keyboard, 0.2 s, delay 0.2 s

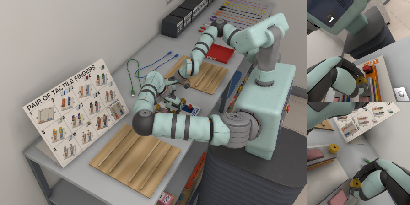R 84 929 1072, 0 100 0, -97 0 24, 16, tips 12 24 104, 18 53 106, 4 53 105. L 105 931 942, 0 100 0, -100 0 -2, 16, tips 14 -26 104, 18 -54 105, 3 -54 105. Base. Camera 1847, 1 68 74, 100 -1 0

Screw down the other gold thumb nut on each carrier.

R> q17 z6 thumb 0 -2 0 index 0 2 0 middle 0 2 0 L> d1 f1 q17 z5 thumb 0 2 0 index 0 -2 0 middle 0 -2 0
